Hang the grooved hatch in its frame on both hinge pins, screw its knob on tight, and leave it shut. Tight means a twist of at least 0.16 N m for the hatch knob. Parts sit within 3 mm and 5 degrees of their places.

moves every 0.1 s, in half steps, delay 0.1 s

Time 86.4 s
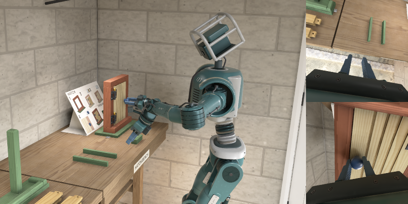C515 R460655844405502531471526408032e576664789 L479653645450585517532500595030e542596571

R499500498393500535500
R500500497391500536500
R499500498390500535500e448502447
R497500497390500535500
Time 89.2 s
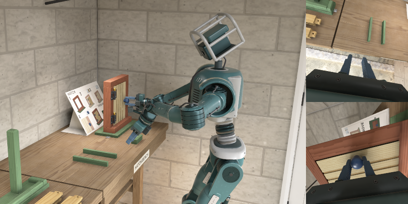C515 R459655844405501530500600496033e516632755 L479653645449585517532500595030e542596571

R498500504433502521500e460384558
R498502504431500521500e472364583
R497502503431500521500e494364609
R496502501435500520500e514384610
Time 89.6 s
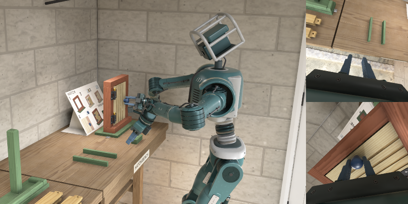C515 R459654844405502531487589456033e509609766 L479653645449584518532500595030e542596571

R494502500458498513500e519434574
hold
hold
R497504500
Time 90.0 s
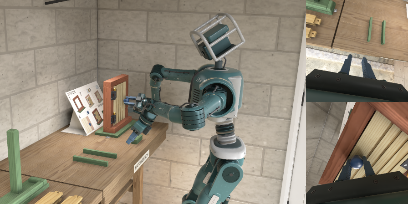C515 R459654844405501531479570432032e511594781 L479653645449584518532500595030e542596571

R497504500497500500500
R497504500493500501500e504494510
R496504498491498502500e507488518
hold
hold
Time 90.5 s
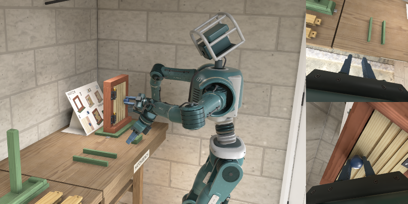C515 R459654844405501531478567430033e512592783 L479653645449584517532500595030e542596571

hold
R496504501499500498520
hold
R500504503499500498500
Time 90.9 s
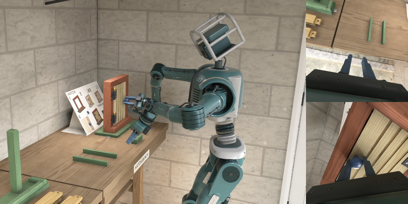C515 R458654844405501531478567429038e512592783 L479653645449584517532500595030e542596571

hold
hold
hold
hold
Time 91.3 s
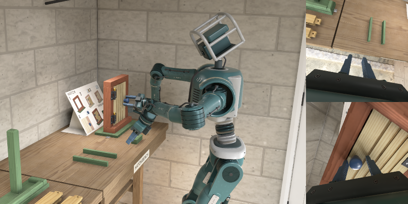C515 R458654844405501530478566428052e512592783 L479653645449585517532500595030e542596571

hold
R500500500
R503500500523500493500
R507500502564498479500
R507500502593498470500
R503500500603498466500
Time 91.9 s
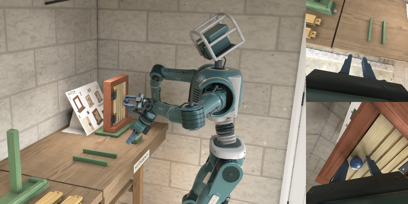C515 R459654844405501531481576438052e511595780 L479653645449585517532500595030e542596571

R500500500604500468500e490568437
R500500500603500469500
R499500498603498469500
R501500502603498469500
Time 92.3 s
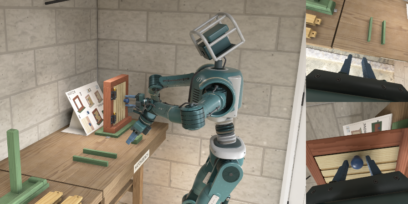C515 R459655844405502530508598519052e509608768 L479653645450585517532500595030e542596571

R501500502603500469500
R500500500603500469500
R500500500603500466500
R500500500603500466500
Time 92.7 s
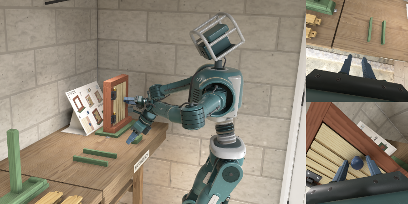C515 R459654844405502530527552581052e511620760 L479653645449585517532500595030e542596571

R500500500603498469500
R500500500603498469500e524548487
R500500500602498467500
R501500502603498466500
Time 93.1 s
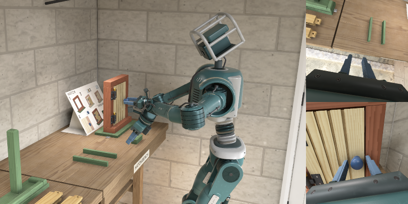C515 R459655844405502530529473592052e516632756 L479653645449585517532500595030e542596571

R501500502604498468500
R500500500603498469500e530542495
R500500500603500469500
R500498500604500468500
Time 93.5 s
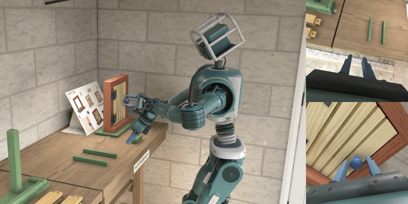C515 R459655844405502530512411544052e523642754 L479653645450585517532500595030e542596571

R501500502603498466500e535538504
R501500502602498467500
R500500500603498469500
R500500500603500466500e538534510
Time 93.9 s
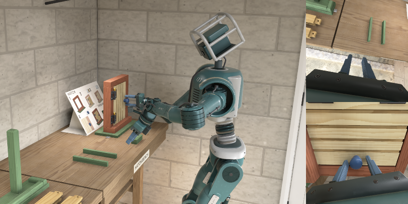C515 R459654845405502530488406469052e531651755 L479653645449585517532500595030e542596571

R500498500603500466500
R500498500603498469500e537528515
R500500500580498476473
R500500500538500488500
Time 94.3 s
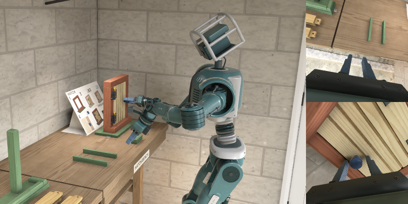C515 R459654844405502530471460413052e539658758 L479653645450585517532500595030e542596571

hold
hold
hold
hold
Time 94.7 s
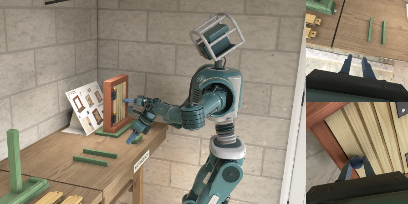C515 R459654845405501531470477407033e541659759 L479653645449585517532500595030e542596571

R500500500499500498492
hold
R500500500498500501500
hold
hold
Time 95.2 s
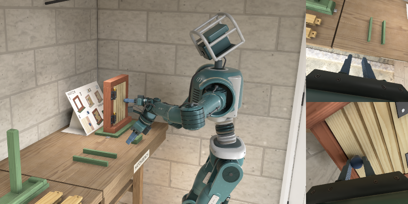C515 R459654845405502530470477407032e541659759 L479653645449585517532500595030e542596571

hold
R502502499456500514500
R500504497413500528500
R500504497396502532500e456468480
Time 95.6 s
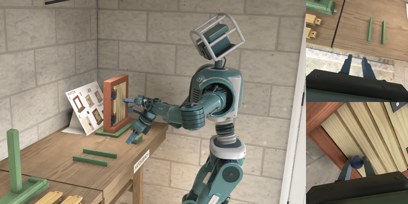C515 R459655845405502530471465411034e540658759 L479653645449585517532500595030e542596571

R497504497394502534500
R497502497394502534500
R497500500394500534500e459460493
R497500500393500535500
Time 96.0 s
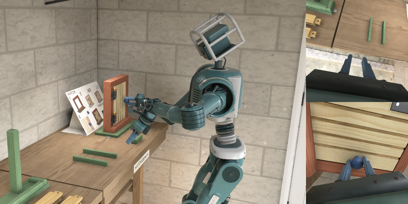C515 R459655844405502531489405472033e532652755 L479653645449585517532500595030e542596571

R497500500394500534500
R497500500394502534500e462456499
R498500501393502535500
R498502501394502534500
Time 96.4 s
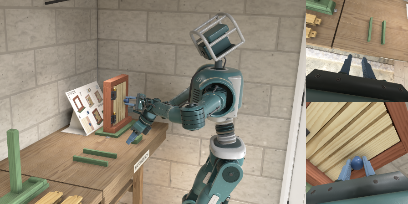C515 R459655844405502530513413547034e523643754 L479653645449585517532500595030e542596571

R497502503394500534500e469452511
R496502501394500534500
R497504500393502532500
R497502500394502534500e473446515
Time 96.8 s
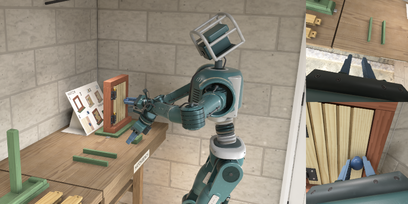C515 R459655844405501530529476593033e517633756 L479653645449584517532500595030e542596571

R497502500394502534500
R497502500394502534500
R496502498394502534500
R496502498396500532500e484442530
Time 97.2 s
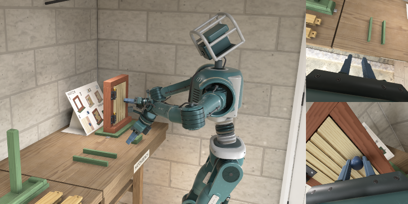C515 R459655845405501531526554580034e512622760 L479653645449585517532500595030e542596571

R496502498394500534500
R496500501394500534500
R497500503394502531500
R497500503393502532500
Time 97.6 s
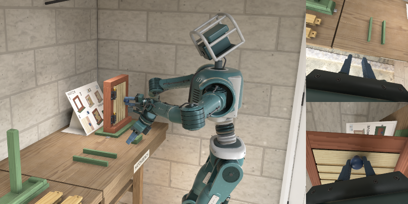C515 R459655844405501530506598517034e509610766 L479653645449584518532500595030e542596571

R497500503401502530500
R497500503438500520500
R498502504
R498502504493500501500
